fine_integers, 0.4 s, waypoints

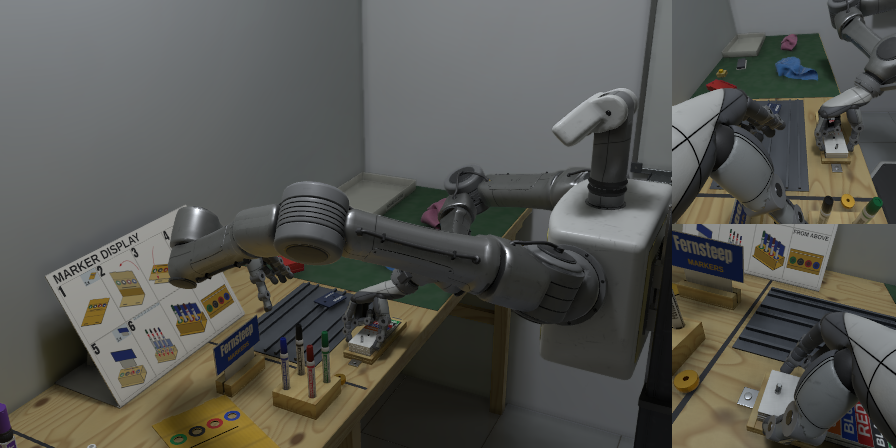R 519 67 36, 2 42 -91, 100 -5 0, 34, tips 13 14 134, 17 81 135, 7 49 67, -11 46 60. L 622 221 209, -47 -17 -87, -35 94 0, 104, tips 9 10 133, 25 -112 135, 7 -113 135, -11 -113 131. Base. Camera -184 1319 916, 48 -79 -39, -86 -51 -3
51941,6693,3613,-20295,-19363,-4544,3404,1267,1448,13390,1671,8077,13508,696,4867,6745,-1072,4614,6009,62153,22139,20894,4607,-25860,1262,10370,876,998,13307,2490,-11241,13486,650,-11262,13530,-1138,-11322,13130,0,0,0

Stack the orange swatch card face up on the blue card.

51942,6689,3613,-20296,-19361,-4545,4178,1249,1038,13394,1670,8912,13508,696,4767,7345,-1072,4514,6609,62150,22129,20897,4612,-25862,1241,10370,877,987,13310,2492,-11248,13484,650,-11251,13532,-1138,-11320,13130,7,-2,1
